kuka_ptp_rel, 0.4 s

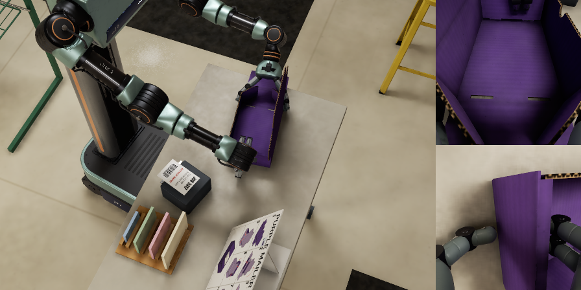R joints 48 -5 33 22 -94 -105, 580 -87 18, -24 42 -88, -25 84 47, 32, tips 0 -21 130, 12 28 131, -12 28 131. L joints 11 11 78 71 -76 6, 538 126 36, 27 -82 -50, -95 -30 -2, 126, tips 0 86 138, 12 -85 139, -12 -77 145. Torso joints 763. Base. Camera 1075 -945 1767, -29 42 -86, 85 52 -3

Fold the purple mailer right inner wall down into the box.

R: PTP_REL {A1 4.74, A2 1.34, A3 -10.30, A4 4.71, A5 2.93, A6 -3.59}
R: GRIP(0.0)
R: SET_thumb({thumb_x 0.0, thumb_y 16.0, thumb_z -7.8})
R: SET_index({index_x 0.0, index_y -13.9, index_z -5.6})
R: SET_middle({middle_x 0.0, middle_y -14.0, middle_z -5.4})
L: PTP_REL {A1 -0.04, A2 0.04, A3 0.07, A4 0.05, A5 0.00, A6 0.01}
